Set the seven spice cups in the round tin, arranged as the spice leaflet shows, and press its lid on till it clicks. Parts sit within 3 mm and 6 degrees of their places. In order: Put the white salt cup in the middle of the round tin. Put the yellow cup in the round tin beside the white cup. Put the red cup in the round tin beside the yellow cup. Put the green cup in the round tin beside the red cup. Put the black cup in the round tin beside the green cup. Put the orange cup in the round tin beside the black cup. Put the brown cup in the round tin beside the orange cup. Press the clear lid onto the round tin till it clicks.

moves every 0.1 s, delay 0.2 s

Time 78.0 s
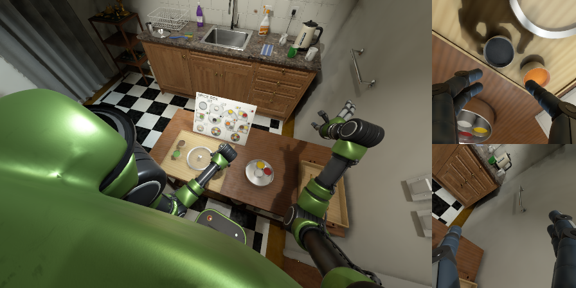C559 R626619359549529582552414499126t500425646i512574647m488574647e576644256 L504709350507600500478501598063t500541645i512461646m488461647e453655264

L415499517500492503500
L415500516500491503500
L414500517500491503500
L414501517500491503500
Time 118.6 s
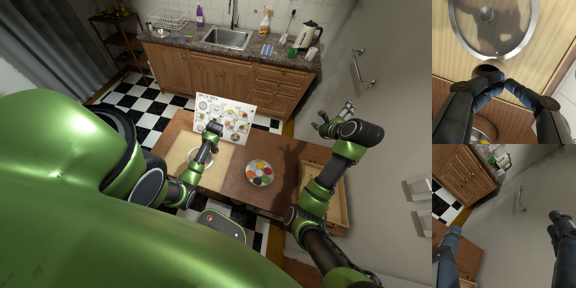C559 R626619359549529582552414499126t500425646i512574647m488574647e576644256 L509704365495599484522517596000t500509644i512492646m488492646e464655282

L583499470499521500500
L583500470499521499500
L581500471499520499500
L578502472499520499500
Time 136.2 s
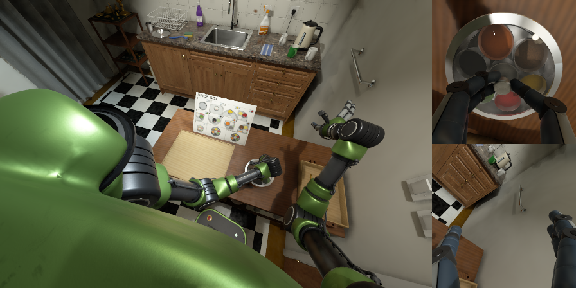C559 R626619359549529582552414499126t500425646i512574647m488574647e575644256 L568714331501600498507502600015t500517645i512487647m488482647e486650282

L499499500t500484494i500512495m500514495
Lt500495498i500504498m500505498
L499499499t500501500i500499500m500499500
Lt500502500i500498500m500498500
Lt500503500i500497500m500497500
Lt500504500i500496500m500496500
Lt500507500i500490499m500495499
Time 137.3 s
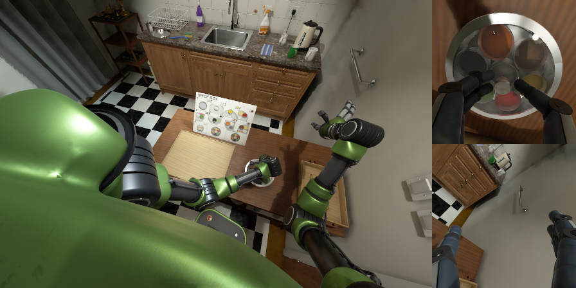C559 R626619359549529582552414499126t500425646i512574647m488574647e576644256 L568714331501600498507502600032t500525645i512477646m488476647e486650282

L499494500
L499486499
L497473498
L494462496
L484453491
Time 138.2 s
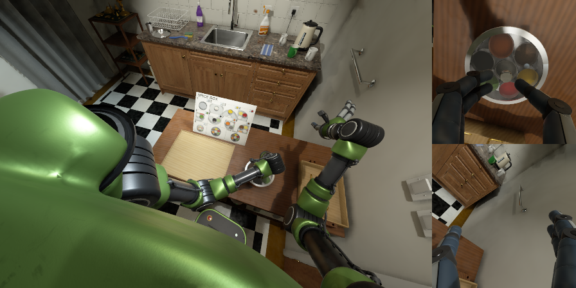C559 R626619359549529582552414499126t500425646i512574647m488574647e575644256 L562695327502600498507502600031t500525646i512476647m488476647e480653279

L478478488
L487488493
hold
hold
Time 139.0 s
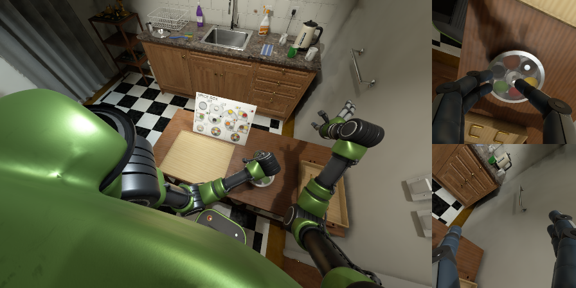C559 R626619359549529582552414499126t500425646i512574647m488574647e576644256 L553686323501600498507502600031t500525646i512476647m488476647e473654276

hold
hold
hold
hold
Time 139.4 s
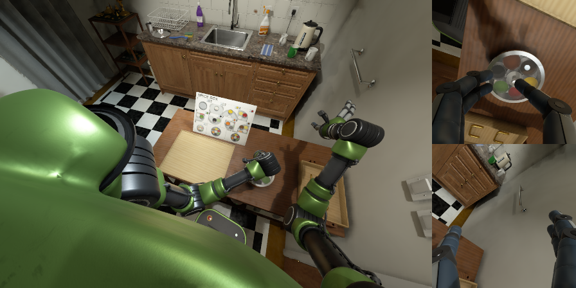C559 R626619359549529582552414499126t500425646i512574647m488574647e576644256 L553686323501600498507502600031t500525646i512476647m488476647e473654276

hold
hold
hold
hold
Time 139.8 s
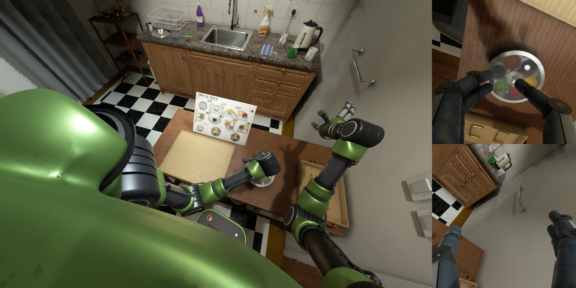C559 R626619359549529582552414499126t500425646i512574647m488574647e576644256 L553686323501600498507502600031t500525646i512476647m488476647e473654276

done
